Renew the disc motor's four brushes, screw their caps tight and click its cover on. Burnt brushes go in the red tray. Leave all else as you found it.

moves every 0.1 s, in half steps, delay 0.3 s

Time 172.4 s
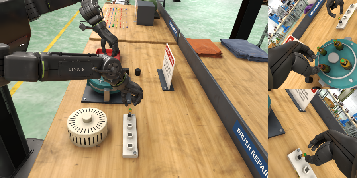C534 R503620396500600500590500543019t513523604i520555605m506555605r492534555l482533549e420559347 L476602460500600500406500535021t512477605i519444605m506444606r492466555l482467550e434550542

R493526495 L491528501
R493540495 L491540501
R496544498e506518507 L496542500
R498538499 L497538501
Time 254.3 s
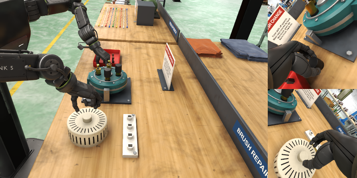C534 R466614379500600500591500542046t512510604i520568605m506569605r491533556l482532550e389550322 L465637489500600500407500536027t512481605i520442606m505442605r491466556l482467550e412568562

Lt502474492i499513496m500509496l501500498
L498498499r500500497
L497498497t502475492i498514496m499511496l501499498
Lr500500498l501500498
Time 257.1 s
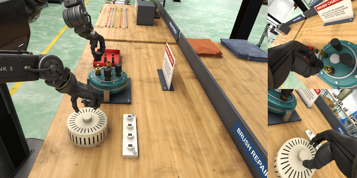C534 R466614378500600500591500542046t512510604i520568605m506569605r491533556l482532550e389550322 L465599450500600501451500413023t512479604i520444606m504444605r492464547l482465542e430512489

hold
hold
hold
hold
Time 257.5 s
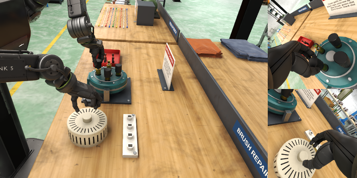C534 R466614379500600500591500542046t512510604i520568605m506569605r491533556l482532550e389550322 L465606448500600500464500407023t512479604i520444606m504444605r492464547l482465542e433516480

hold
hold
L498498504
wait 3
L498502504
L498504504
L498508504t502473490
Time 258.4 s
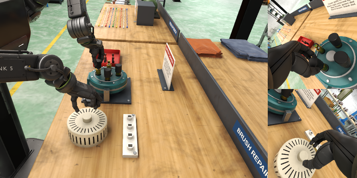C534 R466614379500600500591500542046t512510604i520568605m506569605r491533556l482532550e389550322 L465606449500600500464500407023t512479604i520444606m504444605r492464547l482465542e433516481

L499510502
L499512502
L499512502
L498512504
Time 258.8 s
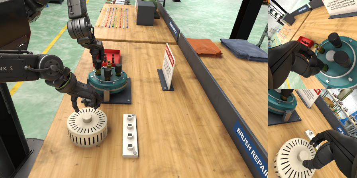C534 R466614379500600500591500542046t512510604i520568605m506569605r491533556l482532550e389550322 L465607449500600500463500407022t511479604i520444606m504444605r492464547l482465542e433516481

L498512504
L498510504
L498508504
L498500504
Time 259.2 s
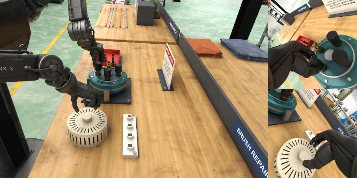C534 R466614379500600500591500542046t512510604i520568605m506569605r491533556l482532550e389550322 L465609449500600501464500407022t511479604i520444606m504444605r492464547l482465542e434517480

hold
hold
hold
hold
hold
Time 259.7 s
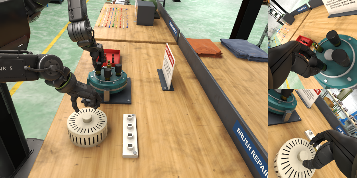C534 R466614379500600500591500542046t512510604i520568605m506569605r491533556l482532550e389550322 L465610449500600500464500407022t511479604i520445605m504445605r492464547l482465542e434518480

L499498502t505472490
L497498501500508500500
L499498502498546499500
L498498504498590499500
L498498504500624500500e506494589
L497500501500640500500e516512622
L497500501499646502500e528542655
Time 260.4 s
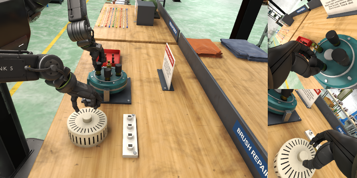C534 R466614379500600500591500542046t512510604i520568605m506569605r491533556l482532550e389550322 L465610449500600500458500409023t511479604i520444605m504445605r492464547l482465542e434517481

L497500501497646501500e530576682
L496500500498646499500e526614697
L497500501498644499500e507622685
L497500503499644497500e488616658
